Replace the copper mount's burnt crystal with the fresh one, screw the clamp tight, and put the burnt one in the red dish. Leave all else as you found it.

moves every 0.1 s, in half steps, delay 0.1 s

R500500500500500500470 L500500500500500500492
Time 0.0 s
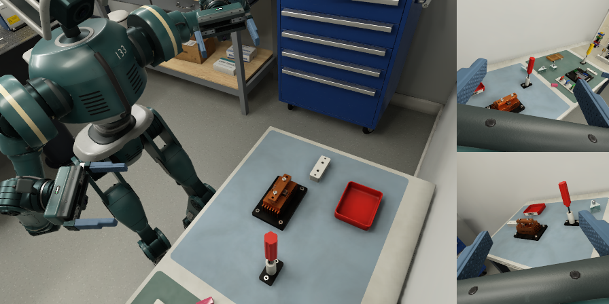C547 R428621341600508498497516401110e341680369 L490590409518517403402501482110e494614528

R504500499501500504500 L502504503505498504500
R512500499504502512500 L506512505512498509500e498480504
R520500500508504524500 L512522509521494514500e510494493
R529500498513506533500 L517534515530490520500e522508473
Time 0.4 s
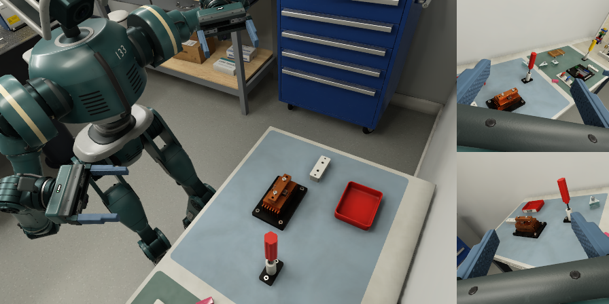C547 R430621341599513498495518402087e342678366 L490591410518523404402498481102e493612529

R535502496515508539500 L519540518535488523500e532518456
R538502496516510543500 L520544520539486525500
R536500498515512546500 L520546523542484526500
R535498496514514547500 L521546524544480524500
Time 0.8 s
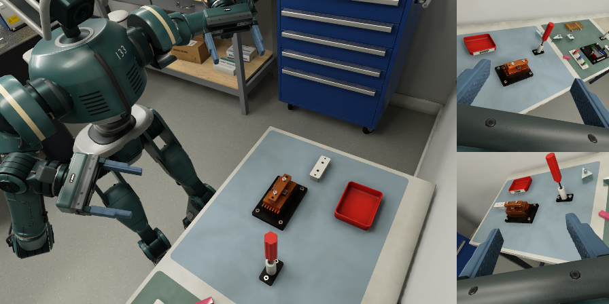C547 R438622341591542495483526405080e351667346 L494600414520551416405488470102e499615520

R535498496512516546500e564400426 L521546524543478523500e529492445
R536496498511518547500e555392433 L519544525541476521500e525486451
R533496497510520546500e553388447 L521544527542474518500e521486451
R532496499508520544500e558390463 L521542527543474517500e514480456
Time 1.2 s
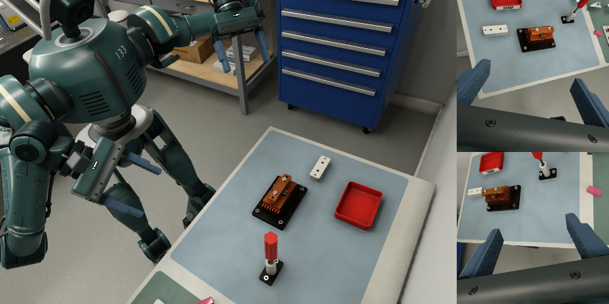C547 R445621339570571490462525411080e364647330 L499609419522577440414486451102e505614509

R533496497507520545500e560394477 L521540527542474516500e514472469
R533494497506522544500e561396488 L518536527540474512500e509468478
R530492497503524543500e560404499 L514530522532478509500e505472484
R526492498500522540500e553408507 L512522516524484505500e503482488
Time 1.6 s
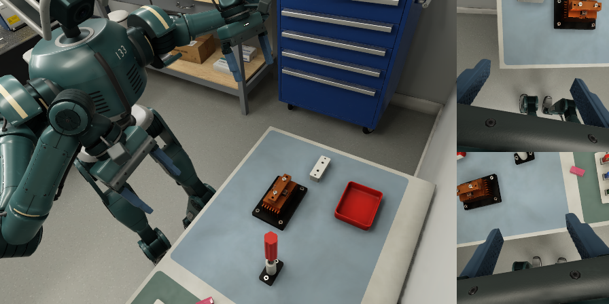C547 R452621339541590485442514420080e377624325 L503617425522593469426495433102e508609502

R522492499500518533500e540420510 L507512510514490502500e502490493
R516494498500512523500e524440509 Le500494497
R509498498499508511500e512464506
R504500499
